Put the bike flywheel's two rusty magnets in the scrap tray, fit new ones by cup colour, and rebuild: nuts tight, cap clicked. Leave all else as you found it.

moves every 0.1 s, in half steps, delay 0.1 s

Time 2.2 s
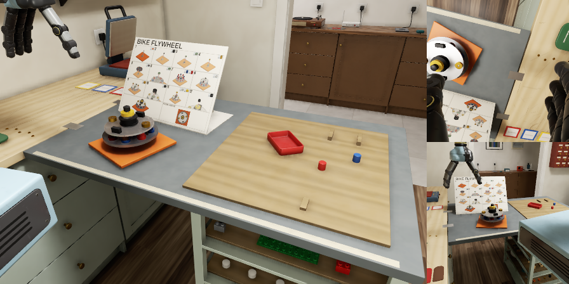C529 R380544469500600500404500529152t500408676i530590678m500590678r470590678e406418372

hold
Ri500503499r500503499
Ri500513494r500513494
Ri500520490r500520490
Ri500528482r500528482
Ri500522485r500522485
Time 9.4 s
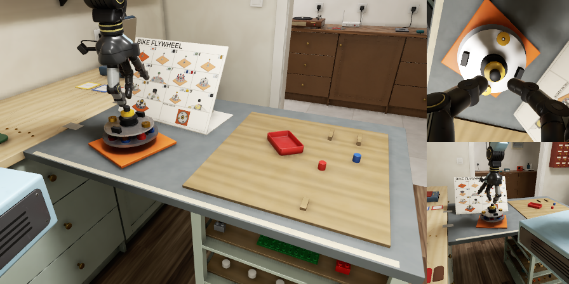C529 R431578467501600510512490599028t500473676i530622659m500524678r470622659e413425382

R500510500
R500512500
R500510500
R500508500
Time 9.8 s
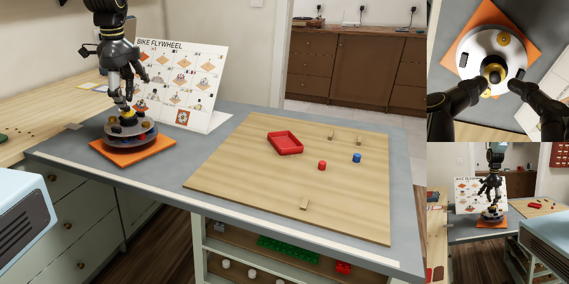C529 R431581467501600510512490599028t500473676i530622659m500524678r470622659e413426384

R500508500
R500510500
R500510500
R500510500
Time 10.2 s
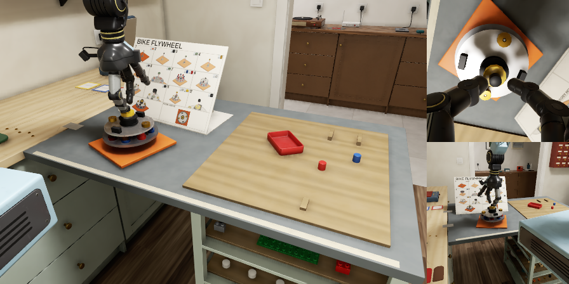C529 R431583467501600510512490599028t500473676i530622659m500524678r470622659e413427385

R500510500
R500510500
R500510500
R500510500
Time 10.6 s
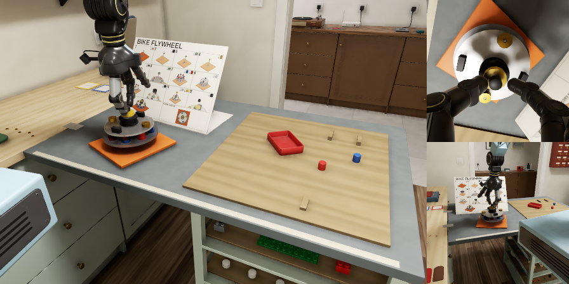C529 R431585467501600510512490599028t500473676i530622659m500524678r470622659e414428387

R500500500
hold
Rt500499501
R500500500
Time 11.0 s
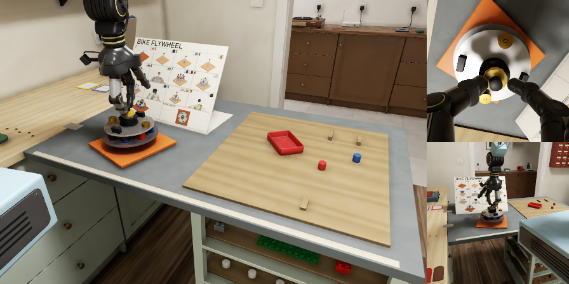C529 R431585467501600509512491599028t500473675i530622659m500524678r470622659e414428387

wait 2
Rt500501500i500503497m500499500r500503497
Rt500504500m500495500
R500500500500498500500t500505500
Rt500505500i500503497m500495500r500503497
Rt500505500m500495500
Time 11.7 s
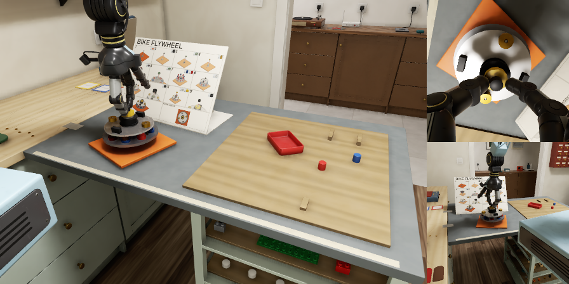C529 R431585467501600509511491599022t500475676i530621660m500520678r470622660e414428387

Rt500506500m500495500
Rt500501500m500495500
R501502502502498499500t500506498i500503497m500492497r500503497
Rt500518492i500500499m500476488r500500499
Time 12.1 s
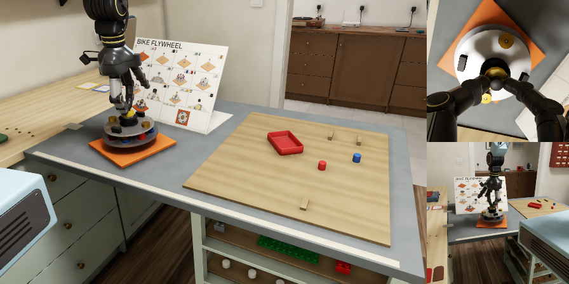C529 R431585467501600509511491599017t500477677i530621660m500517679r470621660e414428387

Rt500529486i500497503m500462477r500497503
Rt500531484i500494505m500458473r500494505
R501502502500498500500i500494505m500458474r500494505
Rt500530486i500493505r500493505
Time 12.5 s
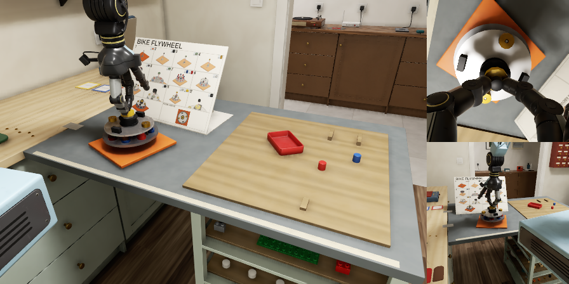C529 R431585467501600509510491599013t500479675i530616664m500515677r470616664e413428387

Ri500494504r500494504
Ri500496503r500496503
Ri500495503r500495503
hold
R501500502500498500500t500529486i500498501r500498501
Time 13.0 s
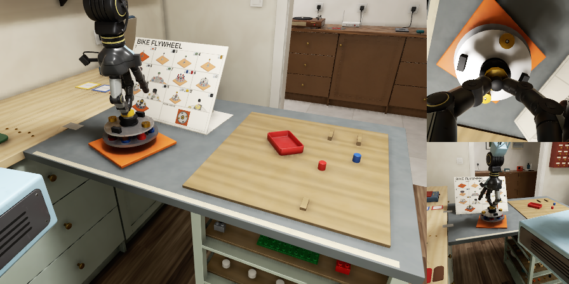C529 R431585467501600509509491599013t500479675i530609670m500515677r470609670e414428387

Ri500497501r500497501
Ri500496502r500496502
hold
R501500502502498499500i500495503r500495503
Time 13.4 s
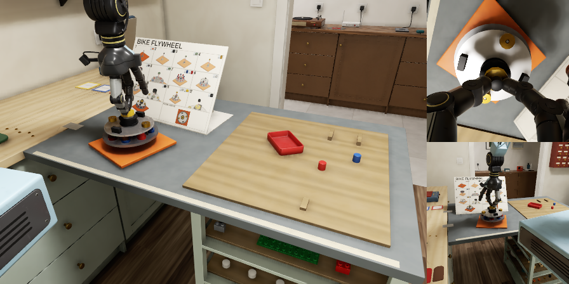C529 R431585467501600509509491599013t500479675i530603673m500515677r470603673e414428387

hold
hold
hold
hold
R501500502501498502500
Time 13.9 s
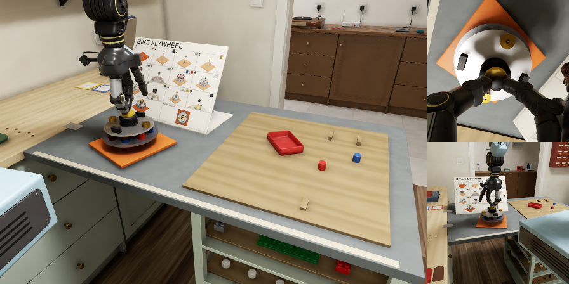C529 R431585467501600509508491599013t500479675i530599675m500515677r470599675e414428387

hold
hold
hold
hold
R501500502500498500500
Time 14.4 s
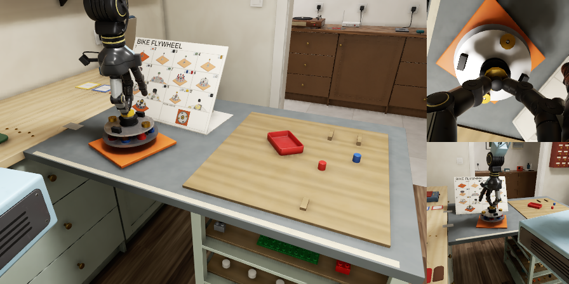C529 R431585467500600509507491599013t500479675i530598675m500515677r470599675e415428387

hold
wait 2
R501498502
R501494502
R501488502
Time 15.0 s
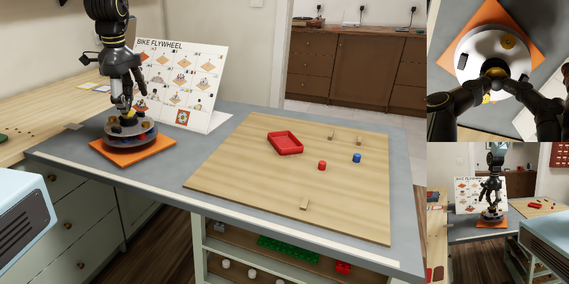C529 R431585467500600509506491599013t500479675i530598675m500515677r470598675e415428387

R501484502
R501482502
R500486500
R500486500
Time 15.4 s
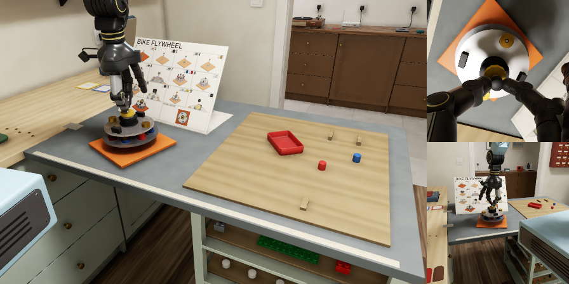C529 R431582467500600510506490599013t500479675i530598675m500515677r470598675e414427385

R500486500
R500490500
hold
hold
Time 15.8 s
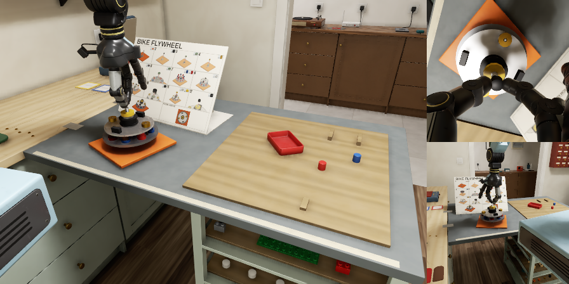C529 R431580467500600510506490599013t500480675i530598675m500515677r470598675e414426383

hold
R470500502t500525489m500462478
R434502503t500523490m500466481
R404522504t500521491m500468483
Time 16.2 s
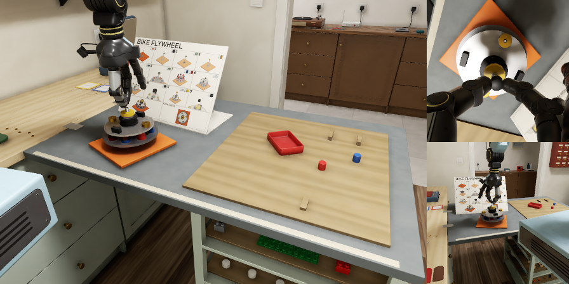C529 R429580467500600509506491599013t500480675i530598675m500515677r470598675e413426383

R395548505t500519493m500470485
R399572504t500518493m500471486
R406586503m500472486
R412592503t500518493m500473487
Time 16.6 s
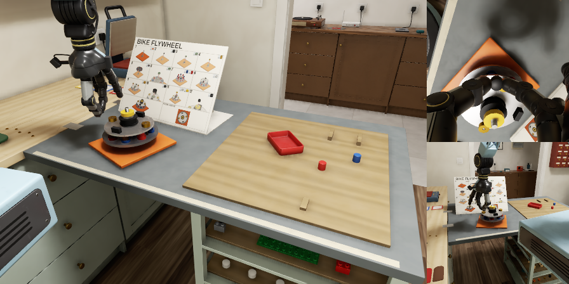C529 R407589468500600509506491599013t500479675i530598675m500515677r470598675e402430389

R420592504m500474487
R439578502t500517494
R462560501
R484532500m500475488
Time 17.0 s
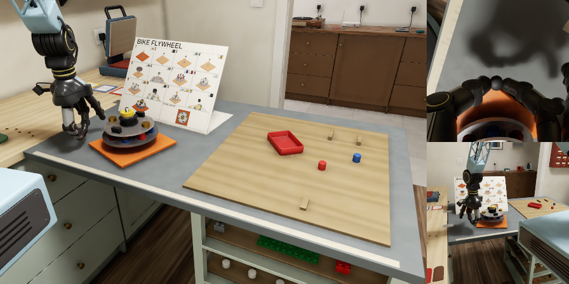C529 R390608469501600509506491599013t500479675i530598675m500515677r470598675e392441401

hold
hold
R500498500
hold
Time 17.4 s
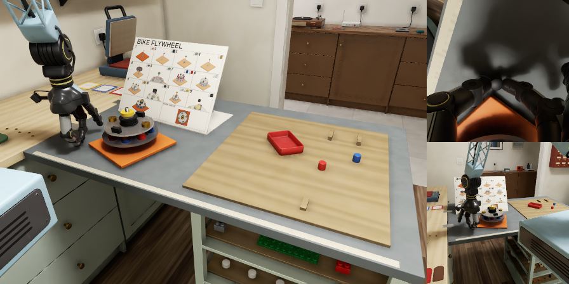C529 R388612469500600509506491599013t500479676i530598675m500515677r470598675e390444403

hold
R500500500
R500504500
R500510500
R500512500
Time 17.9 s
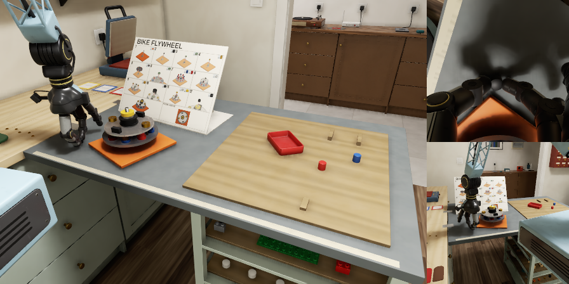C529 R388613469500600510506490599014t500478676i530598675m500515677r470598675e390444404

R500510500
R500500500
hold
hold
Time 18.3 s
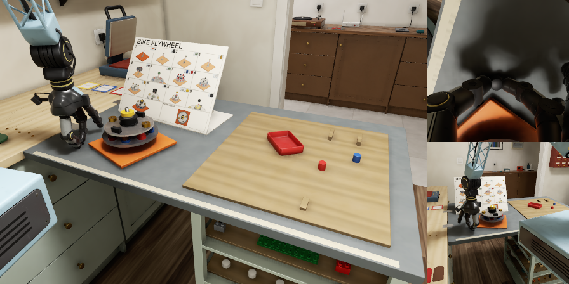C529 R388614469500600509506491599014t500479676i530598675m500515677r470598675e390445404

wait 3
R502500499t500515494m500478490
Rt500507498m500490496
R500500500502498499500t500499500m500499500
R500500500m500501500
Rt500499500
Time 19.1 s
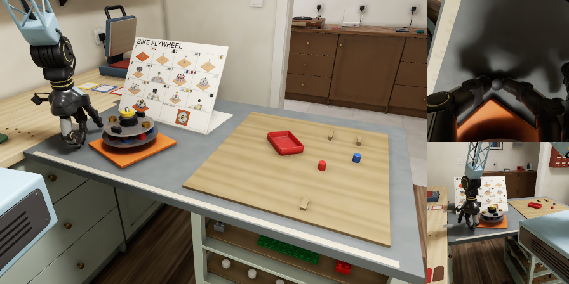C529 R388614469500600510505490599015t500478676i530598675m500517678r470598675e390445404

Rt500499500m500500499
Rt500498500m500500499
Rt500493500i500505497m500506500r500505497
Rt500490500i500514491m500510500r500514491
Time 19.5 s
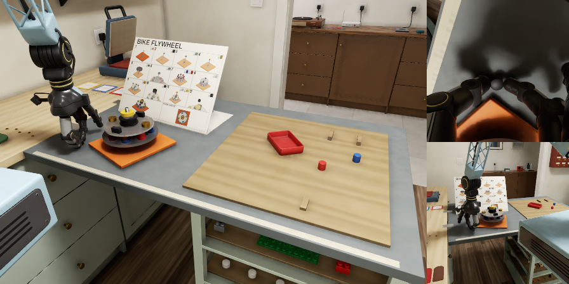C529 R388614469501599510505490599018t500477676i530598675m500518678r470598675e390445404

Rt500489500i500515490r500515490
R500494500t500491500i500516489m500505500r500516489
R500480500t500493500i500514490m500501500r500514490
R500466500t500500501i500511492r500511492
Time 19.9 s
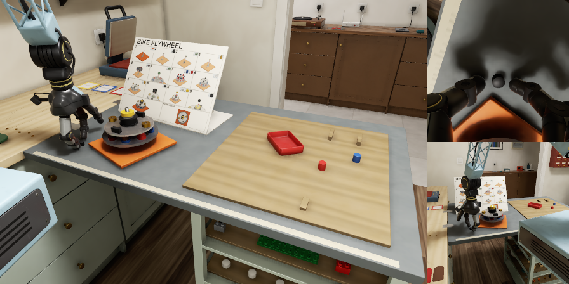C529 R388613469501599510505490599037t500468676i530613666m500527678r470613666e390444404

R500462500t500504500
R500470500t500505500i500502498r500502498
R500484500t500504500i500501499r500501499
Ri500502498r500502498
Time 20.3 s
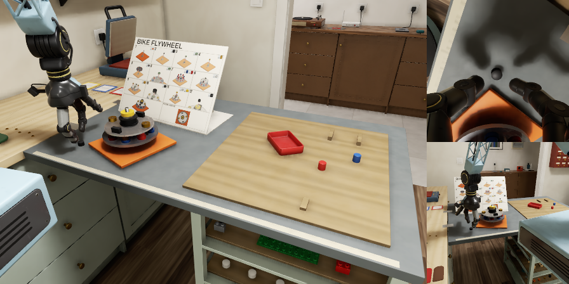C529 R388606469501599510505490599036t500468676i530623659m500527678r470623659e390440400

Ri500503497r500503497
hold
Rt500499501m500501501
Rt500486505i500504496m500514505r500504496
Rt500464507i500504496m500536506r500504496
Rt500449502m500551501
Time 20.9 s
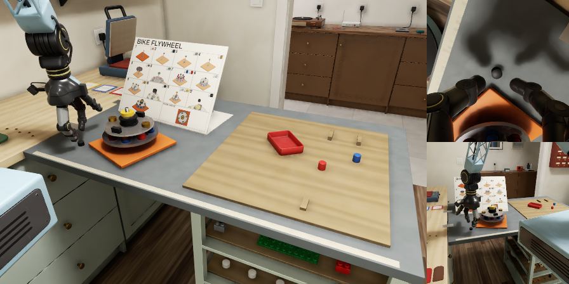C529 R388606469501599510505490599039t500468677i530622660m500530679r470622660e390440399

Rt500452497m500550496
Ri500503497m500532494
Rt500481495
Rt500488496
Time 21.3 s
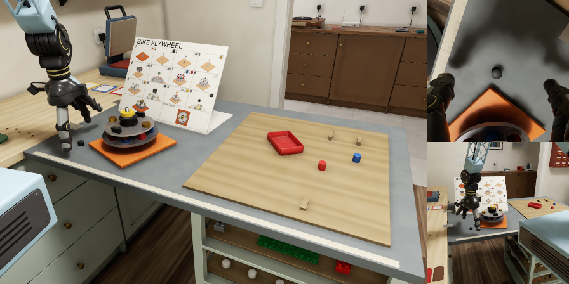C529 R388606469501599510505490599145t500417680i530622660m500586680r470622659e390440399

Rt500493497i500505496
R500498500t500500499i500503497m500498500r500503497
R500494500t500506500m500494500
R500490500t500509500m500491500
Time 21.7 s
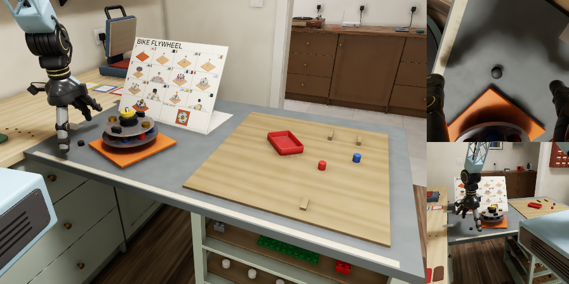C529 R388606469501599510505490599152t500408676i530624658m500590678r470622660e390440399

R502486499t500510499m500490499r500503497
R504484499t500510499m500490499
R508484501t500508499m500490499
R513484500t500507500m500489500
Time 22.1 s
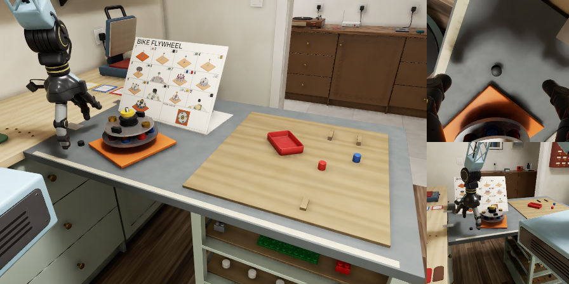C529 R388603469501599510505490599135t500419676i530624657m500577678r470621660e391438398

R517486499498500501500t500506500m500489500
R522486498t500507500m500489500
R527484498t500507499m500489500
R528484500499500498500t500508499m500489500
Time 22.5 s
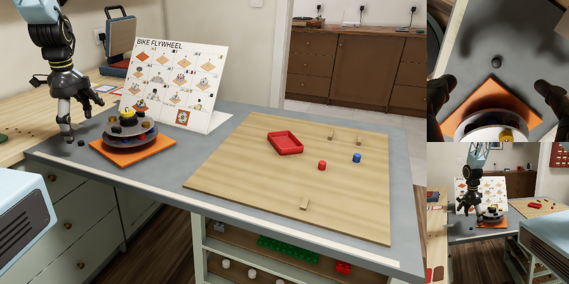C529 R392600469500600510505490599114t500427676i530624657m500564678r470621661e394436396

R528486500t500508499m500488500
R530488498t500508500m500488499
R531488497498500501500t500509500m500488494
R530488498t500510501m500488489
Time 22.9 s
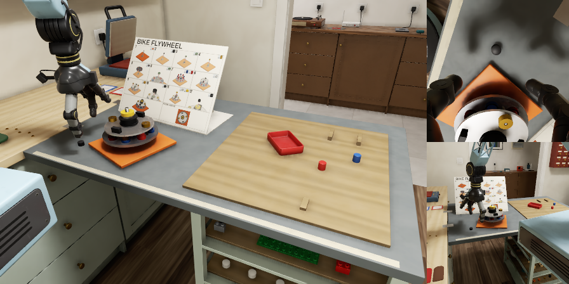C529 R398597469501600509505491599092t500436676i530624657m500551678r470621661e397434394

R528488500t500510500m500489485
R527488498499500498500t500510500m500496493
R530488498t500509498m500496493
R530488498t500510493
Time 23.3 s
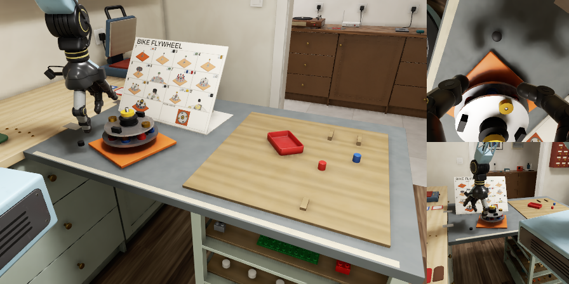C529 R404594469500600508505492600067t500446676i530624657m500536664r470621661e401433393

R530488498498500501500t500511488m500498496
R530488498t500511484
R530488498t500509493i500499501m500497498
R530488498t500498501i500501500m500501500
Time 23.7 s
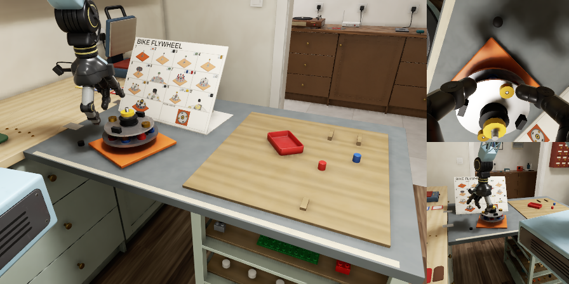C529 R411592468500600508505492600051t500460666i530624657m500534660r470621661e405431391

R530488498499500498500t500498500m500501500
R528488500t500501496m500500501
R528488500t500504499i500497503m500492498r500502498
R530488498498500501500t500500499i500500499m500501500r500504496
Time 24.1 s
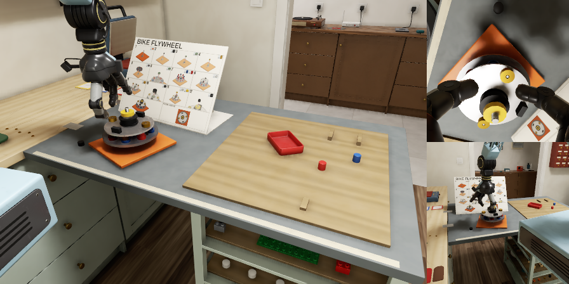C529 R417589468501600507505493600049t500462661i530624657m500534660r470621661e408430390

R529488497t500500498i500501499m500502500r500503497
R527490498t500499498r500503497
R524490498t500500498
R523490499t500500499r500503497
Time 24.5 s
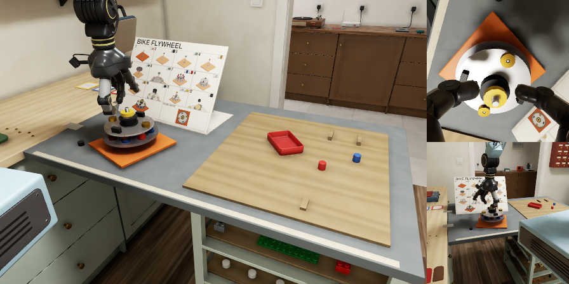C529 R423587468500600506505494600047t500463659i530625657m500534660r470619662e412429389

R520492499499500498500r500503497
R517492499r500503497
R514494498
R513494500
